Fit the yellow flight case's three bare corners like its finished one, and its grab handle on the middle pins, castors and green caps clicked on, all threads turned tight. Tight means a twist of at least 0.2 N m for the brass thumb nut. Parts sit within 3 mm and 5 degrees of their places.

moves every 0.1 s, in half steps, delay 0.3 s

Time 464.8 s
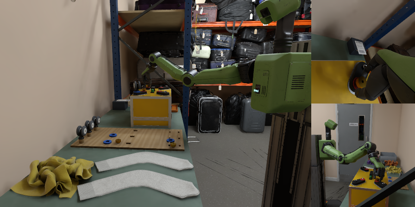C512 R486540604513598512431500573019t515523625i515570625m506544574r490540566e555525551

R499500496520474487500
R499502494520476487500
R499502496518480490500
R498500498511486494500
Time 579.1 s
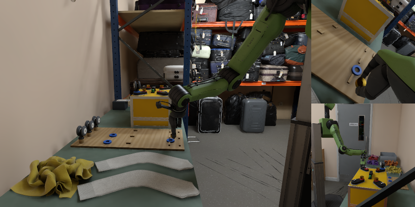C512 R520581458500600500505500600011t515527624i515562625m506544563r490542556e583519467

R426452511500490500500
R415440518502488500500
R414436520502488502500
R418430524502488502500
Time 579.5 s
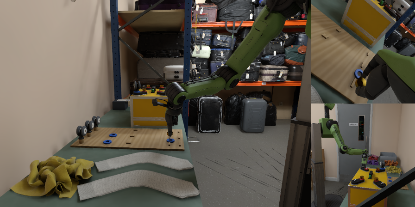C512 R514577459500600500501500600011t515527624i515562625m506544563r490542556e579517466

R423426527502488500500
R427424530500488500500
R430420534500490500500
R436418537500490500500
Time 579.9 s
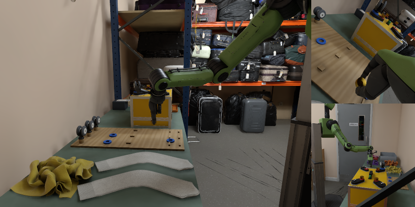C512 R495564463500600501493499600011t515527624i515562625m506544563r490542556e566509465

R442416540500490502500
R449418543500492502500
R458424542500492500500
R471442532
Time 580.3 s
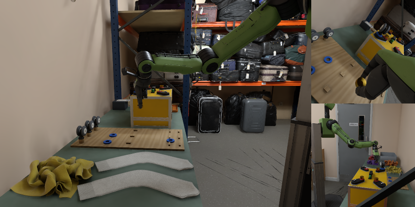C512 R480547471500600501484499599011t515527624i515562625m506544563r490542556e556498465

R483464520500496500500
R493484509500498500500
hold
hold
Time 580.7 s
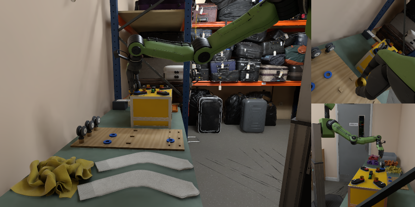C512 R470530480500600500479500598011t515527624i515562625m506544563r490542556e549487466

hold
B500500492
B500500476
R502498502 B500500459
R501498506 B500500446
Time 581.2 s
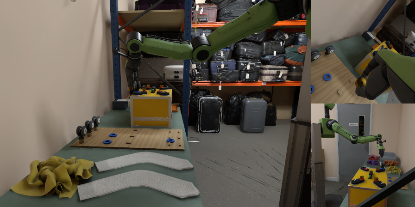C512 R469529480500600500478500598011t515527624i515562625m506544563r490542556e549487467

B500500437
B500500432
R500498500 B500500433
B500500438
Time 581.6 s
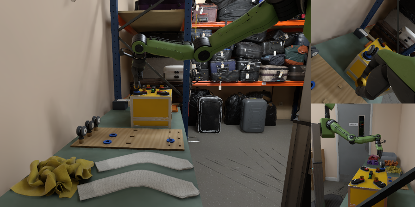C512 R477529501500600501489499599011t515527624i515562625m506544563r490542556e554487478

B500500447
R500500498 B500500460
R501500496 B500500476
R499500494
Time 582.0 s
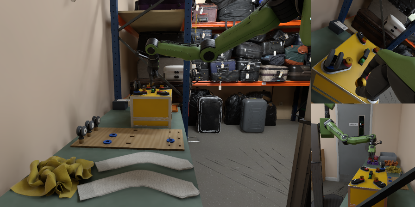C512 R497529536500600500509500600011t515527624i515562625m506544563r490542556e568486499

R499498494
R499498496
hold
R502500500
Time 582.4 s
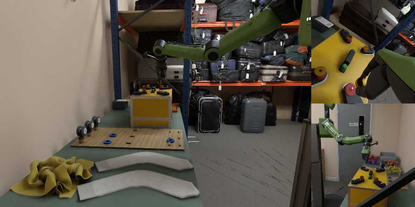C512 R507529549500600500517500599011t515527624i515562625m506544563r490542556e575487506

hold
hold
R500506498
R500514500
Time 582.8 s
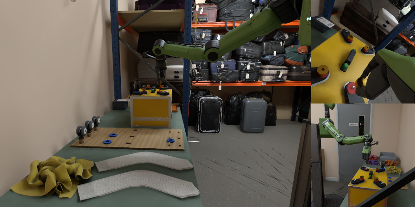C512 R506529549500600500517500599011t515527624i515562625m506544563r490542556e575487505

R502516500
R502514500
R502508500
R500502500
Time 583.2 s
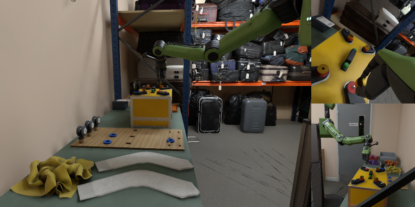C512 R506530548500600500517500599011t515527624i515562625m506544563r490542556e575487505

hold
hold
hold
R500504500
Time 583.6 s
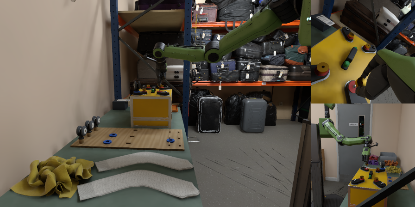C512 R507533549500600500517500599011t515527624i515562625m506544563r490542556e575488505

R500508502
R502514502
R501520504500500500500
R502520502
R500516502
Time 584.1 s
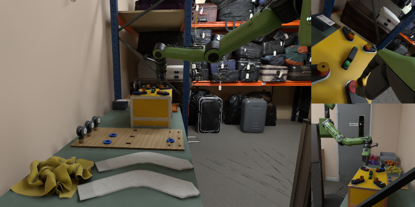C512 R507534549500600500517500599011t515527624i515562625m506544563r490542556e575488505

R500510500500498500500
R498504500
hold
R500500498
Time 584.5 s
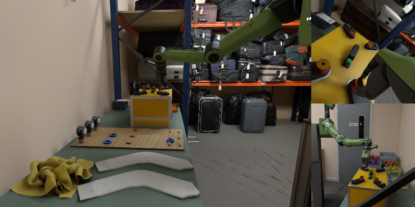C512 R507538550500600500517500599011t515527624i515562625m506544563r490542556e575489504

hold
hold
hold
R500500500
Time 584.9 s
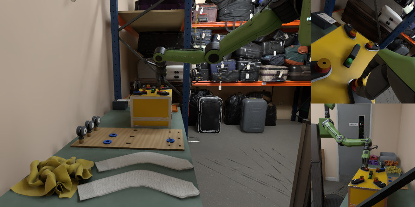C512 R507538550500600500516500599011t515527624i515562625m506544563r490542556e575489504

R500504500
R500504500
R500504500
hold
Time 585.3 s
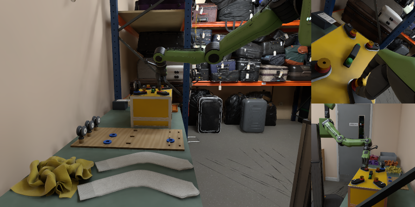C512 R507539550500600500516500599011t515527624i515562625m506544563r490542556e575489504

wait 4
Rt501511497i501490497
Rt499500500i500499500
Rt500499500i500501500
Rt500498500i500502500
Rt500497500i500503500
hold
R500500498i500503500m500500501
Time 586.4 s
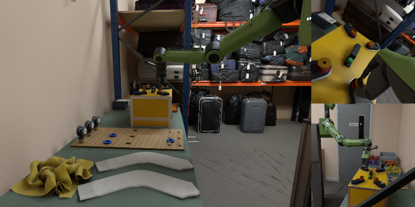C512 R507539550500600500516500599014t515525624i515565626m506544563r490542556e575489504

Rt500501500m500499505r500499504
R494498499502496502500m500499507r500498506
R482498499503492507500m500499507r500498506
R479498493501492508500t500501500m500500502r500499505
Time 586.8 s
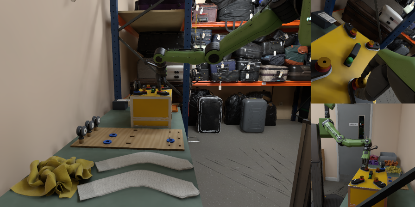C512 R507540550500600500516500599018t515523624i515568626m506544564r490542557e575489504

R486498482501494504500m500500502r500500504
R497498479500498500500m500500502
R512500488499504496500m500501503
R519500493499508494500m500500502
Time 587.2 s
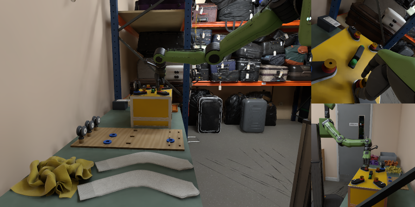C512 R503539549496600500511500599016t515524624i515569626m507543570r490540564e575490504

R525502492499510492500m500501502
R528500488499510492500i499493499
R529498484497510490500i500491498
R520498501499508492500i500490498
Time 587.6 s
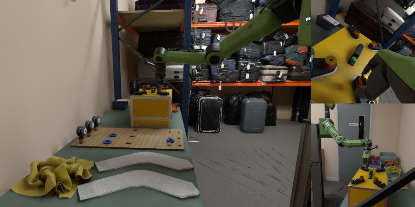C512 R506539547499600500515500599019t515525624i515575626m507543574r490540566e576491504

R505500533i501492498
R494502544500498502500i500497500
R486500526501494506500i500502501
R482498510501492508500i500504501
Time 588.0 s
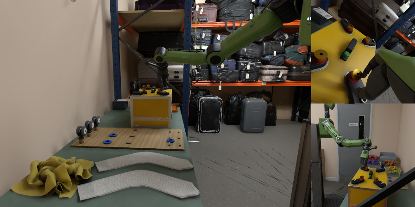C512 R510539547504600500519499598015t515525624i515567625m507544574r490540566e576491504

R479498505501492508500
R475500508503492508500t505505499
R474500514503490510500t506507499
R482500499t505508499
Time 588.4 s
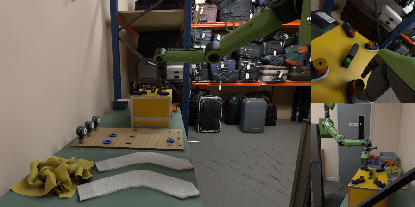C512 R507539551500600500515500599020t511520625i515568625m507544574r490540566e575489504

R495500467t503508499
R507500454500502498500t500503500
R516498472499506494500t499499500
R520500489499508492500t498497501
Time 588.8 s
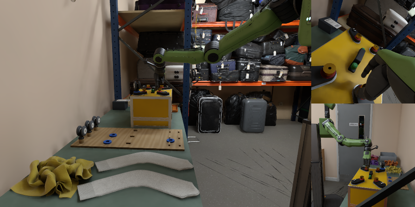C512 R503539551495600501510500600015t517526624i515569625m507544574r490540566e574488504

R523502493499510492500
R528500490499510492500i499492499
R527498484497510490500i499491499
R518498499i500491499
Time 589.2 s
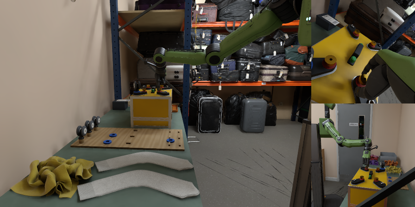C512 R506539547499600501514500599019t516526624i516575626m507544574r490540566e576491504

R505500533i501493499
R495500546500498502500i500499500
R486500528501494506500i500502500
R482500510501492508500i500503500
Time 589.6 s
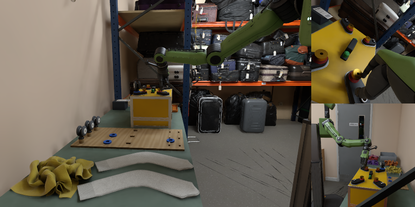C512 R510539546504600500519500598015t515525625i515567625m507544574r490540566e576491504

R479498505503492508500t503504499
R475498508503492510500t504506499
R474500514503490510500t505507499
R480502499t505509499
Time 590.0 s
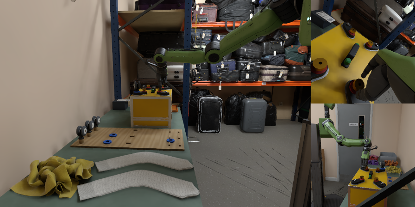C512 R507539551500600500515500599020t512520625i515568625m507544574r490540566e575489504

R495500467t503508499
R507500454500502498500t501503499
R516498472499506494500t499499500
R520500489499508492500t498497500
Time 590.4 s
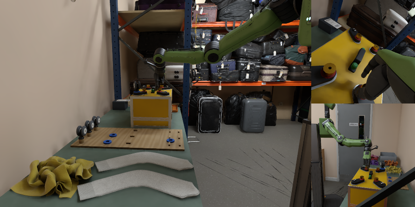C512 R503540550495600501510500600014t517527624i515568625m507544574r490540566e575490504

R523502493497510492500t498497501
R526500490497510492500i499493499
R527498484499510492500i499491499
R520498485499508492500i500491499
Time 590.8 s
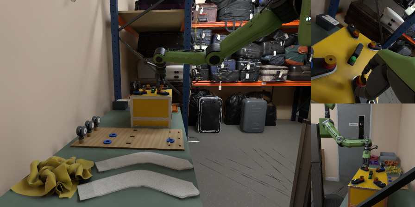C512 R506540547499600501514500599018t516526624i515575626m507544574r490540566e576491504

Ri501493500
R502500500i500499500
Ri500502500
Ri500503500
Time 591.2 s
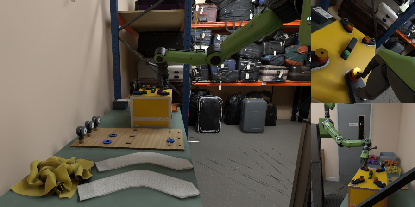C512 R510539544504600499520500598015t515524625i515566625m507544574r490540566e576492503

hold
hold
hold
hold
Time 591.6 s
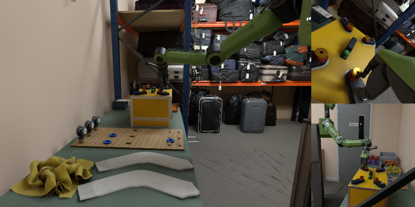C512 R511539544505600499520500598016t515524625i515568625m507544574r490540566e577492503

R498500528
R495500550502498502500
R489498537501494506500
R484500514501492506500
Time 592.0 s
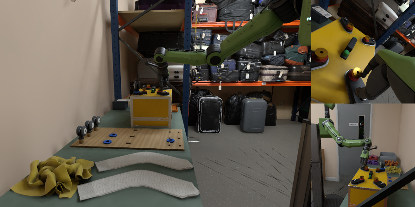C512 R511540545505600499520500598016t515524625i515568625m507544574r490540566e577492503

R479498505501492508500
R475500506503492508500t505505499
R474500510503490510500
R477500509501492508500t507509499
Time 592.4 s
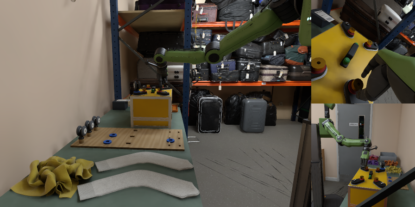C512 R508539552501600500516500599020t511521625i515568625m507544574r490540566e575489505

R486500484t505510499
R500500458t502507499
R512500461501504496500t499501500
R519498481499506494500t498497500
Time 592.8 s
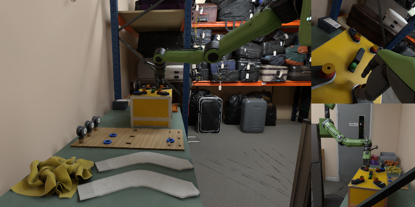C512 R503539552495600500510500599016t517524624i515568625m507544574r490540566e574488504

R523500491499508492500t498497501
R525500492499510492500i499494499
R528500488497510492500t499499500i500492499
R524498487497510492500i500491499
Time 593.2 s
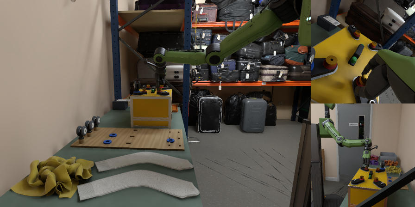C512 R505539547498600501513500599018t516527624i515575626m507544574r490540566e576491503

R512500516i500492499
R500500544500500500500i500497499
R490500539501496504500i500502500
R484500516501492506500
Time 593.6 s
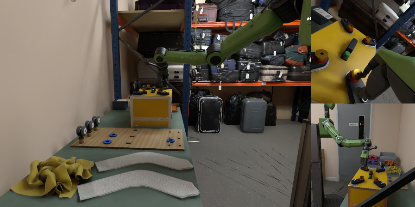C512 R510539545504600500520500598015t515525624i515567625m507544574r490540566e577491504

R481498505501492508500
R477500507501492508500t504505500
R474500512503490508500t505506500
R474502510503490508500t506508499
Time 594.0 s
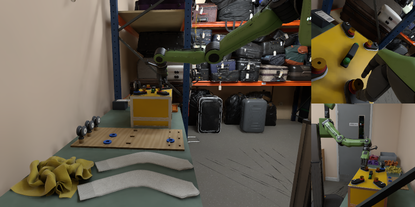C512 R508539551501600500516500599020t511520624i515568625m507544574r490540566e575489504

R486500484t505510499
R500500456500502500500t502507499
R512500461501506496500t499501500
R519498482499506494500t498497500
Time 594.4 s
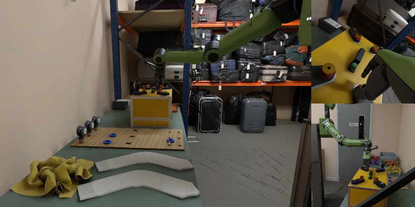C512 R503540553495600501509500600016t517524624i515568625m507544574r490540566e574488504

R523500493499508492500
R525500492497510492500i500494499
R528498486497510492500t499499500i500492499
R524498487499510492500i500491499
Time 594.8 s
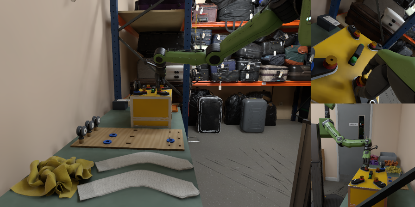C512 R505540547498600501513499599018t516526624i515574626m507544574r490540566e576491504

R512500516
R500502544500500500500
R490500539499494504500i500501500
R483500518501492506500i500503500
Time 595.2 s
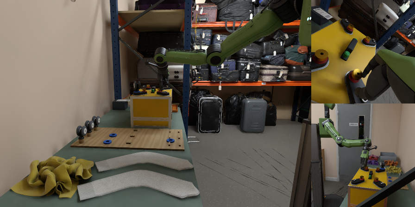C512 R510539545504600500520499598015t515525624i515567625m507544574r490540566e577492504

R479498505501492508500
R477498505501492508500t505505500
R474500510503492508500t506507500
R474500510503492508500t507508500
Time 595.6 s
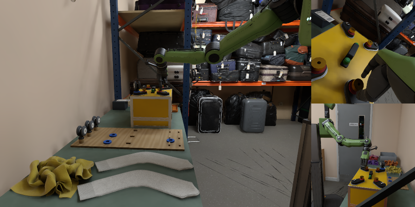C512 R508540552501600500516500599020t510520624i515568625m507544574r490540566e575489505

R486500486t505510499
R500500458500500500500
R512500459501504496500t499500500
R517498480499506494500t498497500
